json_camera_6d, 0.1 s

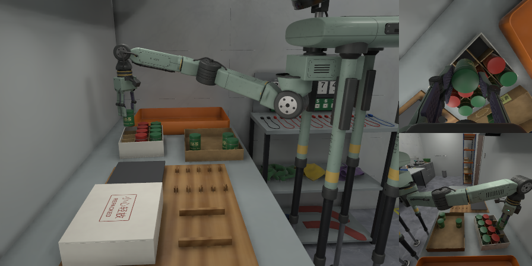R -312 -96 1242, 1 95 30, 61 -24 76, 47. Base. Camera 440, -1 -95 -30
{"arm": {"position": [-0.312, -0.096, 1.242], "rotation": [-0.793, -0.176, 0.584, 0.610, -0.241, 0.755], "gripper": 0.047}, "base": [0.000, 0.000, 0.000]}

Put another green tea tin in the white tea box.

{"arm": {"position": [-0.312, -0.092, 1.244], "rotation": [-0.792, -0.175, 0.584, 0.610, -0.242, 0.755], "gripper": 0.042}, "base": [0.000, 0.000, 0.000]}
